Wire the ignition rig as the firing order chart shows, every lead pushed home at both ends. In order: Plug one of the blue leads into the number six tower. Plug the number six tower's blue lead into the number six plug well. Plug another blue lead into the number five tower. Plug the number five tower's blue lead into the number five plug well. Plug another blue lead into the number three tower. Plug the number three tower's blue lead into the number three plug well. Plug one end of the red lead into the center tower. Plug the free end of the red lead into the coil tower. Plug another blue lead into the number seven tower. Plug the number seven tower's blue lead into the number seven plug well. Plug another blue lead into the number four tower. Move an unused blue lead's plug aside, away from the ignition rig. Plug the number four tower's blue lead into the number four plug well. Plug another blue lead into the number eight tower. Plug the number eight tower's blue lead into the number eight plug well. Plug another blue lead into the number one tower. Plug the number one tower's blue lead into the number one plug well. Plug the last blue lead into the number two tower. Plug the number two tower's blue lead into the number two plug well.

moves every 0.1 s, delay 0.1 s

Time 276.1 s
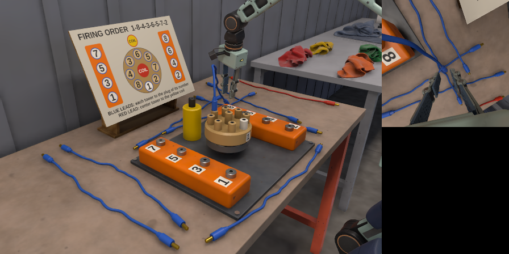C527 R536615545495597522438480576032e594504477

R498514501504495502500
R498515501503497501500
R499514502502498500500
R499509501
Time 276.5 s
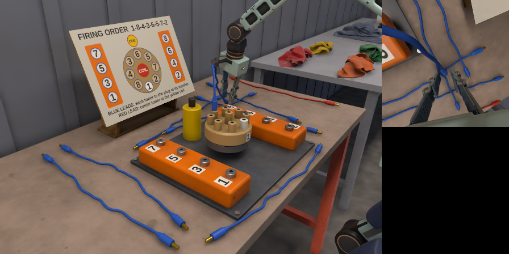C527 R535622546492596527435474571032e593505477

hold
hold
R500500500500500501468
hold
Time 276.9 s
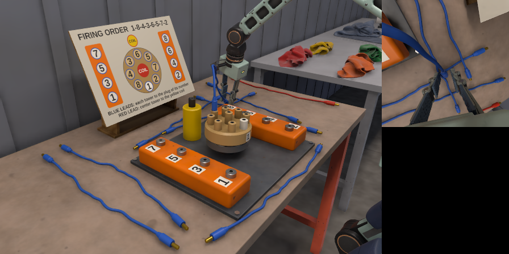C527 R535623546492596528434474571032e593506477

R500500500
hold
hold
hold
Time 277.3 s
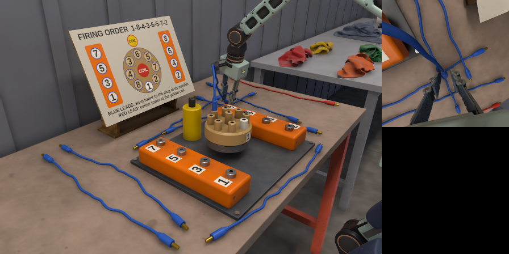C527 R535623546491596528434474571020e593505478

hold
hold
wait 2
R502490495500501500500
R506479490500503500500
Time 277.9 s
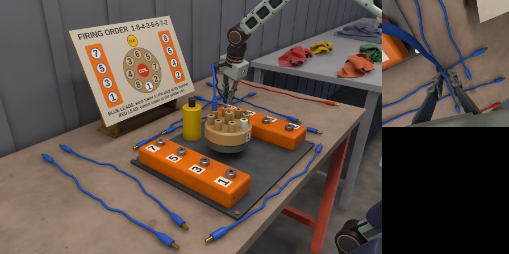C527 R535623546491596528434474571016e594504477

R511469481501507501500
R515467473501511501500
R519468466501514502500
R520471462500516502500
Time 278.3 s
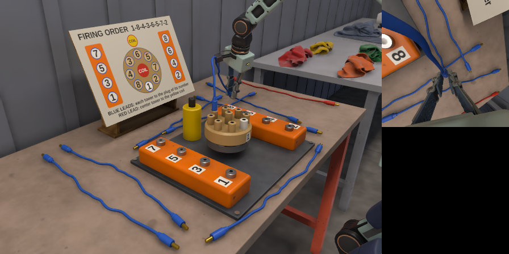C527 R540610536492595530444471578016e597489465

R521473461499516503500
R521472460498515504500
R521470461496513506500
R520469462494510508500
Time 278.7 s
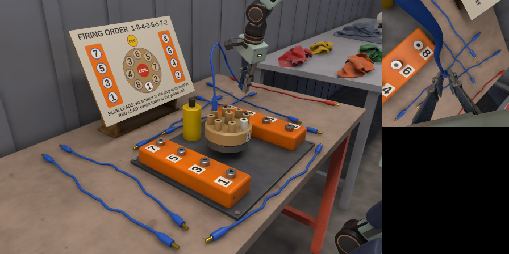C527 R549598519493595531465469588016e606474450

R520468464493507510500
R519467464492505512500
R517470466490503514500
R514475469489502514500
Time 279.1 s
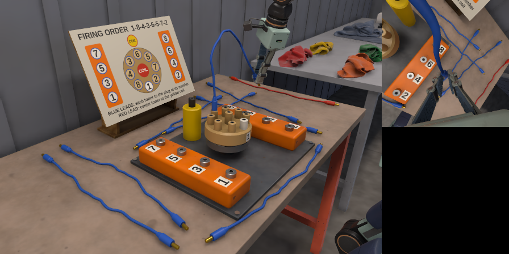C527 R558584504480595523479473594016e626463439

R509484475489502514500
R503493480489503515500
R497505488489503515500
R492515494489503515500
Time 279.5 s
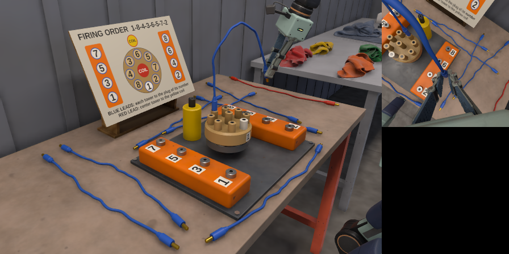C527 R562578494460591509488485598016e634461435

R485527498490504515500
R480535500492504514500
R477539501494503511500
R477536501496502508500
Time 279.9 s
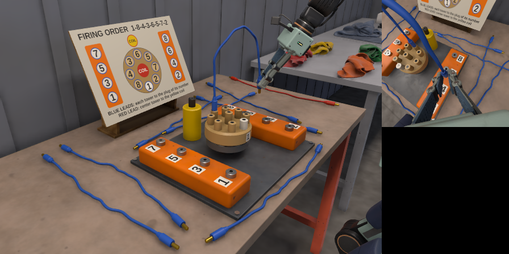C527 R556589492444583500494496600016e633465448

R481527501e494519535
R487518500e493513521
R493509499e496507509
Re499503503
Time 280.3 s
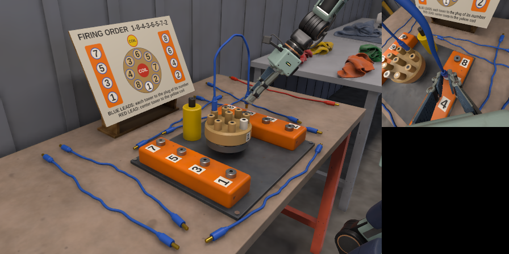C527 R548601493439579498496500600016e630474465

R500500500500500501500
hold
hold
hold
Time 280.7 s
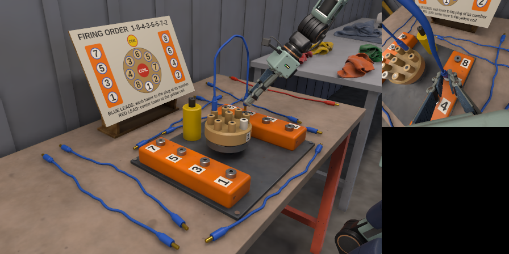C527 R548602493438579498496500600016e630474465

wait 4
R500501501500500499500
R500503501500500498500
R499505501500500498500
R499506501500500498500
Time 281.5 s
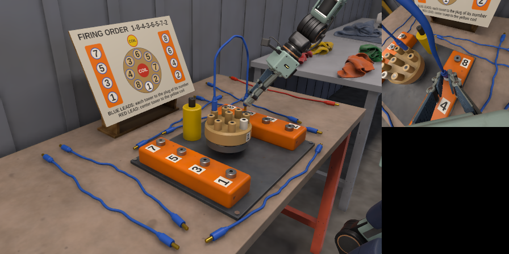C527 R548603493440580498496500600016e629474465

R500507500
R501507499
R501505499
hold
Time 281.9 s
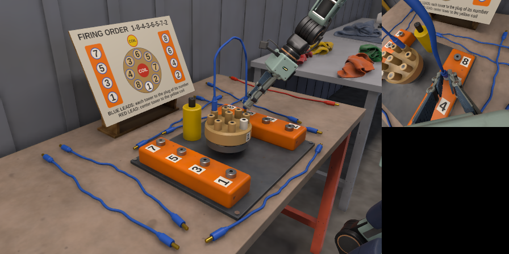C527 R548605493440580498496500600016e629476467

R500501500
hold
R500502500
R500506500
R500510500500500499500
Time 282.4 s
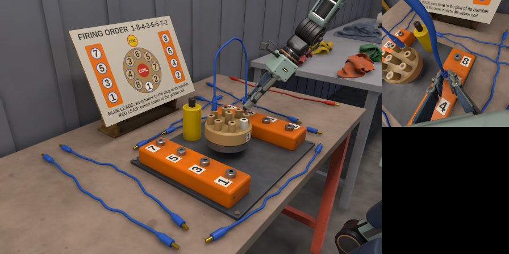C527 R548606493440580498496500600016e629476468

R500513500
R500514500500500498500
R500516500500500497500
R500516499500500496500
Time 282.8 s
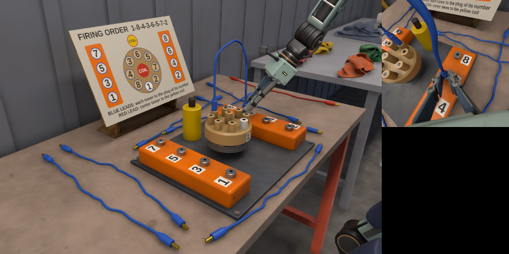C527 R548608493441580498495500600016e629478470

R500516499
hold
R500509500499500498500
R500504500499500499500
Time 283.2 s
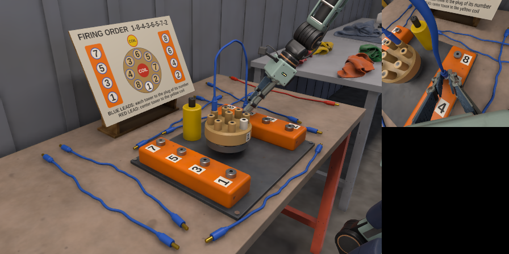C527 R548609493441581498496499600016e628478471

R500499500499500500500
R500495500499500501500
R500494500
hold
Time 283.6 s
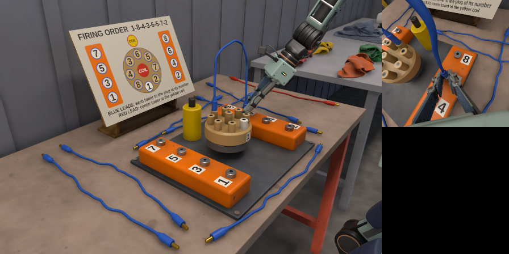C527 R548609493442581497495500600016e628478470

hold
R500494500500500502510
hold
hold
hold
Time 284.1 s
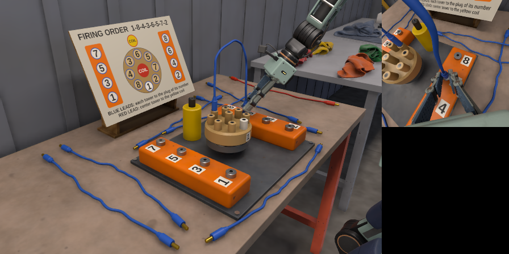C527 R547607493440580497495500600024e628477469

R507499500500500499500
R518495498500500497500
R524492488499500492500
R525492473498499486500
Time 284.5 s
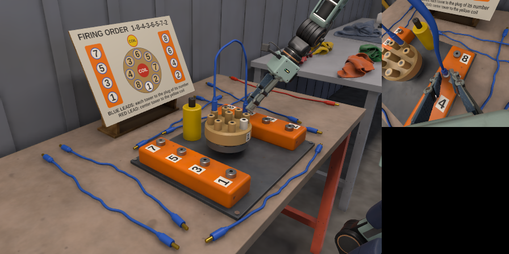C527 R553606492443582497496500600026e629473463

R520493460497498482506
R515495454496499481500
R509496452496500480500
R503497450496501480500
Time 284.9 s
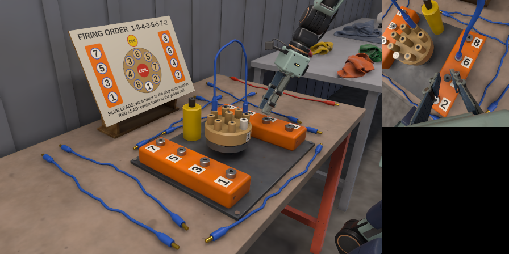C527 R560603475465593492495506600032e621466443

R496497449497503480500
R489496449497506481500
R480494452497508483500
R472494455498511485500
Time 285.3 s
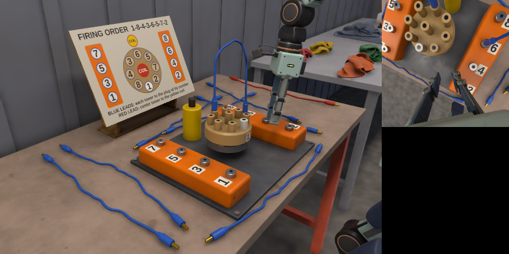C527 R558601453492599489503511599032e612466431

R465494459498513488500
R460494462498514491500
R457494465498515492500
R456496466499515492500
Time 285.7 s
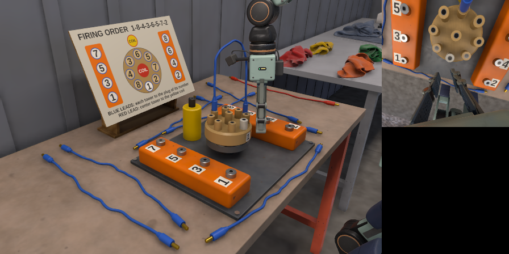C527 R544598437505599487521511597032e602469427

R456499466498515492500
R457502465498515491500
R459505464497515491500
R459509462496514491500
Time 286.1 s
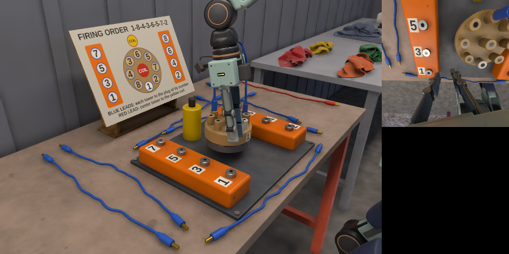C527 R526597422516597483544508590032e586480422

R461512462496513491500e461543489
R462515461495513490500
R464518460494513490500
R465521461494513490500
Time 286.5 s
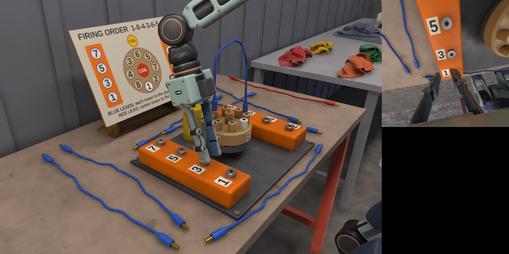C527 R507603403528592472564504577032e565506417

R468523464494512492500
R472525466493510493500
R478523472494508495500
R486520482496505498500
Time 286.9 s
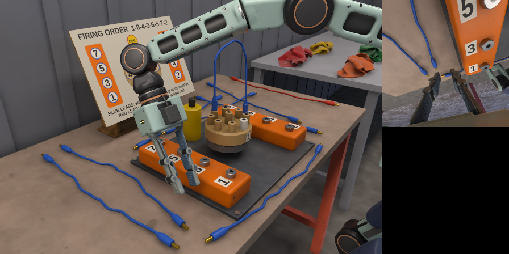C527 R495613387536584460575500566032e555535415

R493514490498503500500
R497507496
hold
R499500500
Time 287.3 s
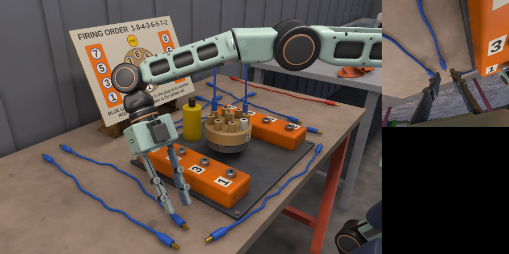C527 R493618383535583456578500563032e554542415

hold
hold
hold
R500506500
R500512500
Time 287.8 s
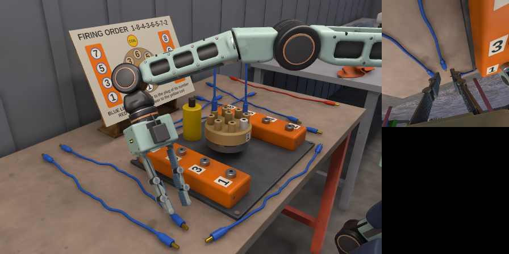C527 R492618383535583456578501563032e554542415

R501516499
R500515499
R501513500
R500511500
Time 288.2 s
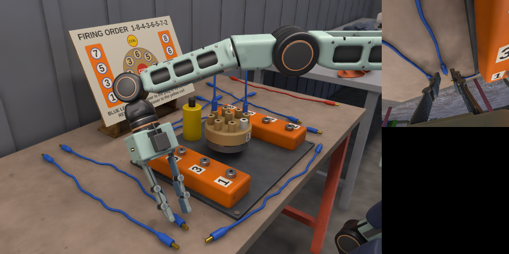C527 R493625383535583456578501563032e554547415

R500506500
hold
hold
R500500500500500500468
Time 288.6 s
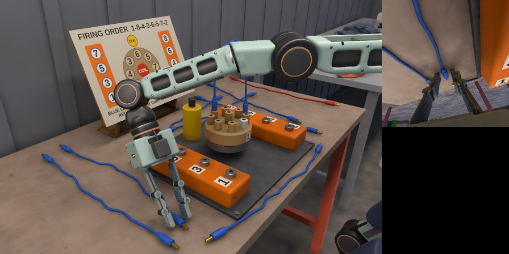C527 R493627383535583456578501563032e554548415

hold
hold
hold
hold
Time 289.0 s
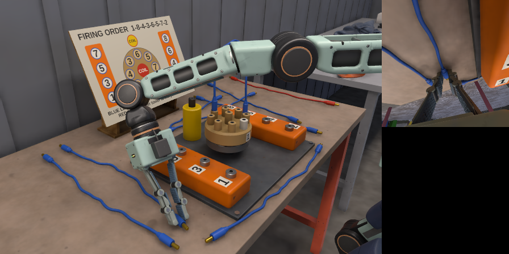C527 R493627383535583456578501563016e554548415

hold
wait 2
R500488500500499501500
R501475500501497502500
R506463503504493504500
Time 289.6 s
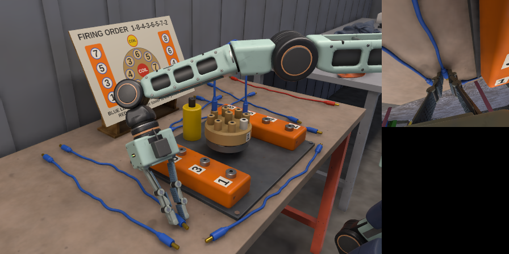C527 R493625383535583456577501563016e554546415

R511459507507489506500
R515460510508487508500
R517467512507486509500
R519472514506485510500
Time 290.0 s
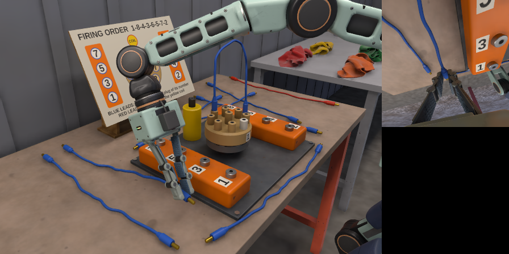C527 R498607386531590470566503575016e561515410

R520475516506486510500
R522478517505487511500
R524481519503486512500
R527483521501487513500e540453504
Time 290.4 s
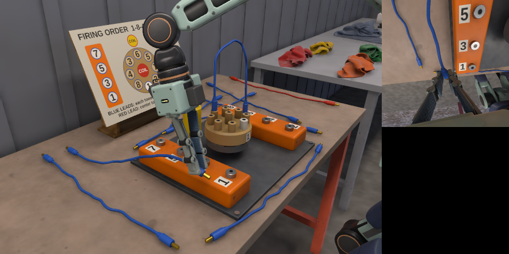C527 R505598392521596481550506586016e571497409

R528486523500488513500
R530488524499488513500
R530491525497488513500
R530492526496488513500
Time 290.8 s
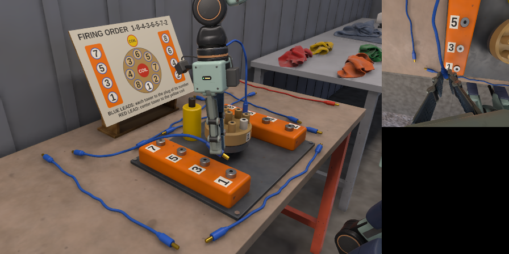C527 R519591403502599483528516595016e594474415

R529493527496489513500
R526494529497489514500
R523494531498489514500
R519495533500489514500
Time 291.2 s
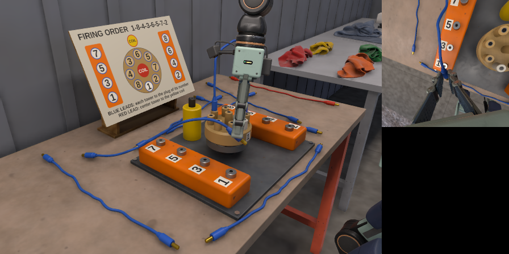C527 R529589414486596477510524597016e607467422

R516495535501490515500
R512495536502491516500
R508495537502491516500
R505496538503492517500
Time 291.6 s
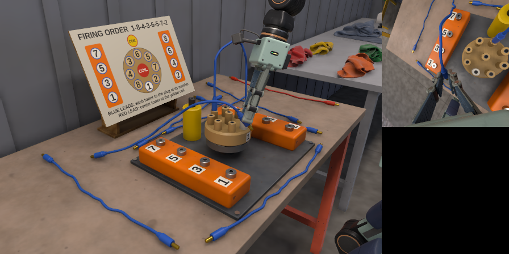C527 R536586429468591475491523597016e619463427

R503497538504494518500
R500497539505496518500
R498497539504497518500
R496498540504497519500
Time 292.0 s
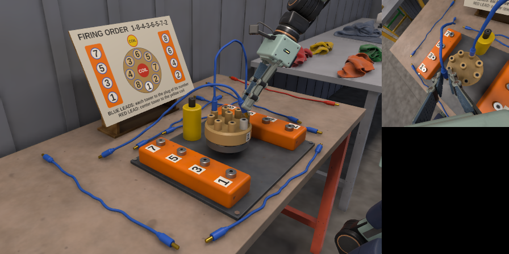C527 R537585448445580476476513596016e624463435

R494499540503498519500
R491502537502499518500e486514534
R488505534502499517500
R487507523502499512500
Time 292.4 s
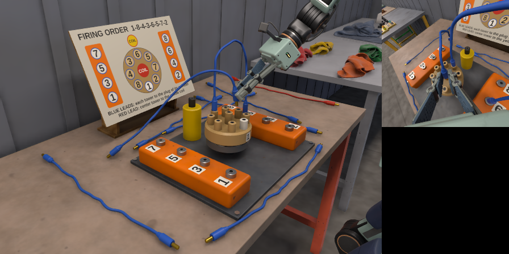C527 R534585465426563476471503596016e619469450

R488508512501500507500
R492505503
hold
hold
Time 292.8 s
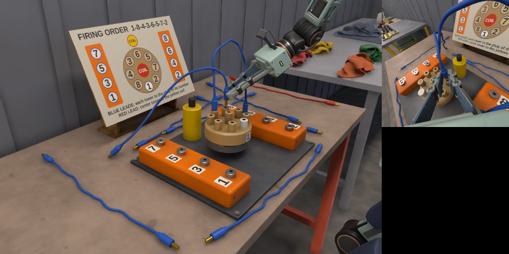C527 R530588470421557476471499596016e616472455

hold
hold
R500502499499500501500
R500504499499500502500
